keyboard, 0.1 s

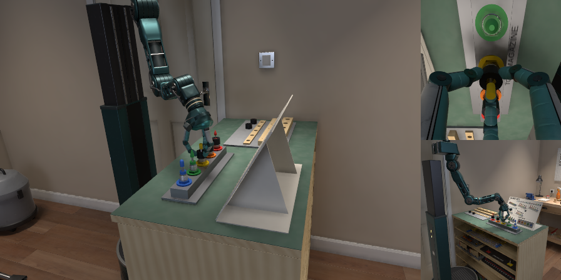R -57 382 966, 0 100 0, -64 0 77, 27, tips 0 -22 151, 19 11 151, -19 11 151. Base. Camera 1332, -2 33 94, 100 7 0

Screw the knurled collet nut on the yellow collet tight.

> x15
